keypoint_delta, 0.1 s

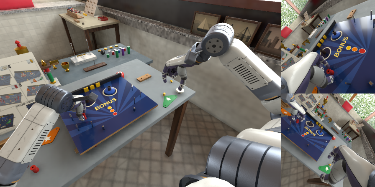R 129 330 452, 0 100 0, -71 0 71, 38, tips 15 11 125, 15 83 126, 6 43 74, -10 40 66, -22 39 60. L -252 467 405, 0 100 0, 17 0 -99, 14, tips 15 -26 124, 15 -68 125, 7 -44 70, -10 -40 61, -22 -40 56. Base. Head -39 40. Camera 1337, 0 65 76, 100 0 0

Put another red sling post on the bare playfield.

R500500500503500497497500503t500500500i500500500m500500500r500500499l500500500 L500496500499500504501500496t500500500i500500500m499500504r500500502l501501504
